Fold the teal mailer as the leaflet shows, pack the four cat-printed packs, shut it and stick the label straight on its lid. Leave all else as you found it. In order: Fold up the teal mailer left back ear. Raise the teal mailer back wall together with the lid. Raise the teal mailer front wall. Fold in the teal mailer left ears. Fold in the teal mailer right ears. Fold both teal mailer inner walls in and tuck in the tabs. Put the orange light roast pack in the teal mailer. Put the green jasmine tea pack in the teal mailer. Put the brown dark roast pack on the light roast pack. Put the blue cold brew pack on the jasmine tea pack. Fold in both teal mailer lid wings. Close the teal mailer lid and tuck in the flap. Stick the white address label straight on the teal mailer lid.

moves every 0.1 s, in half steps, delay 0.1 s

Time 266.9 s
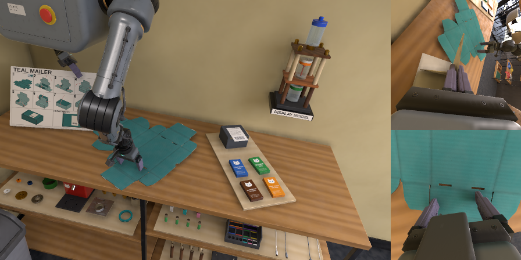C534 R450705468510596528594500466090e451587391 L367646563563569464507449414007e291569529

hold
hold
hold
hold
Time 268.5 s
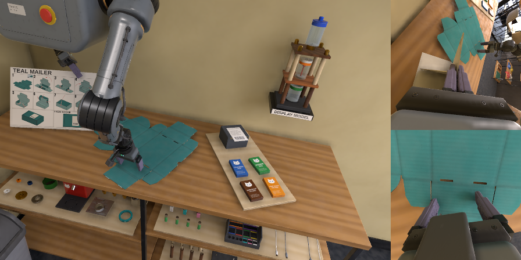C534 R450705468510596528594500466090e451587391 L367646563563569464508449414007e290570529

hold
hold
hold
hold
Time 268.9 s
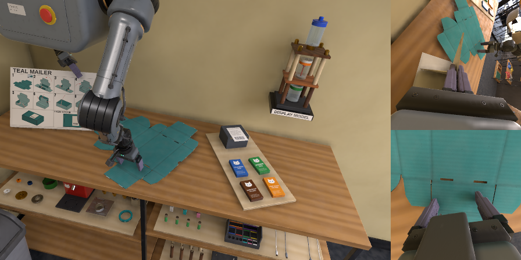C534 R449705468510596528594500466090e451587391 L367646563563569464508449414007e290569529

hold
hold
hold
hold
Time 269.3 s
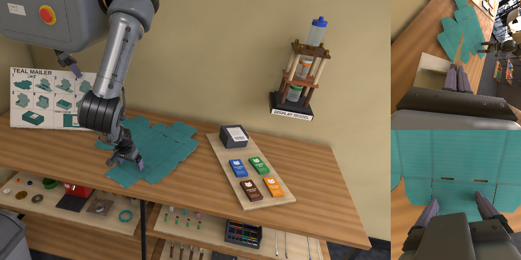C534 R449705468510596528594500466090e451587391 L367646563562569464508449414007e290569529

hold
hold
hold
hold
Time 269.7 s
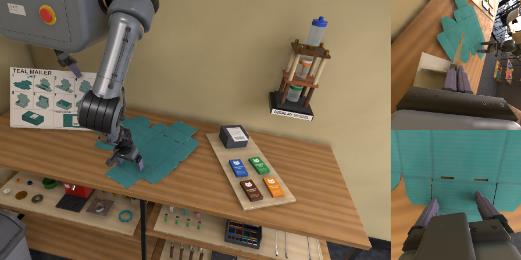C534 R450705468510596528594500466090e451587391 L367646563562569464508449414007e290569529

hold
hold
hold
hold
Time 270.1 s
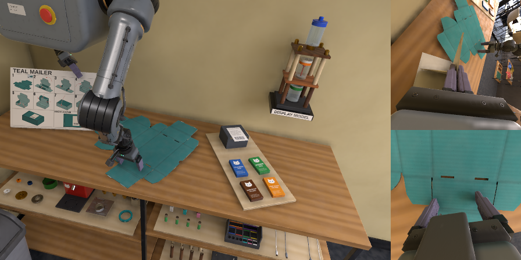C534 R450705468510596528594500466090e451587391 L367646563563569464508449414007e290569528

hold
hold
hold
hold
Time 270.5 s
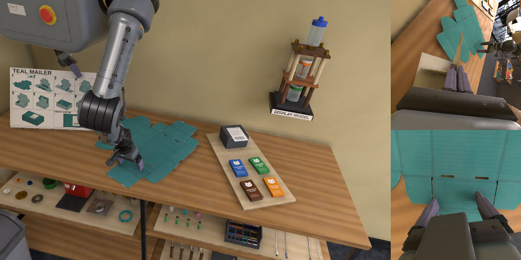C534 R450705468510596528594500466090e451587391 L367646563563569464508449414007e290569529

hold
hold
hold
hold
